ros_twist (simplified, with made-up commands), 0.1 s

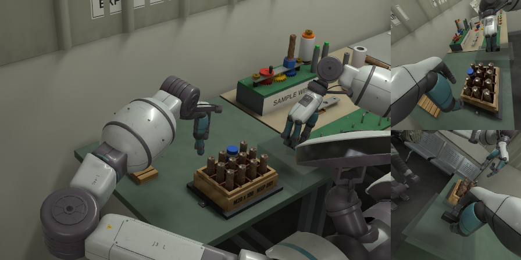R 618 -375 106, 0 5 -100, 1 100 5, 20, tips 22 38 154, 34 78 155, 9 78 155. L 688 -27 210, -7 -10 -99, -65 76 -3, 33, tips 21 -22 153, 21 -95 154, 9 -54 92. Base. Camera -321 857 1126, 64 -54 -55, -63 -78 3

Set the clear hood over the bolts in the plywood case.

right_twist: {linear: {x: 0.002, y: 0.002, z: -0.011}, angular: {x: 0.00, y: 0.00, z: 0.00}}
right_gripper: {position: 0.013}
right_thumb: {thumb_x: 0.000, thumb_y: 0.014, thumb_z: 0.000}
right_index: {index_x: 0.001, index_y: 0.036, index_z: 0.002}
right_middle: {middle_x: 0.000, middle_y: 0.019, middle_z: 0.001}
left_twist: {linear: {x: 0.096, y: 0.171, z: 0.060}, angular: {x: 0.11, y: -0.13, z: -0.23}}
left_gripper: {position: 0.033}
left_thumb: {thumb_x: 0.000, thumb_y: 0.000, thumb_z: 0.000}
left_index: {index_x: 0.000, index_y: 0.000, index_z: 0.000}
left_middle: {middle_x: 0.000, middle_y: 0.000, middle_z: 0.000}
cmd_vel: {linear: {x: 0.000, y: 0.000}, angular: {z: 0.00}}
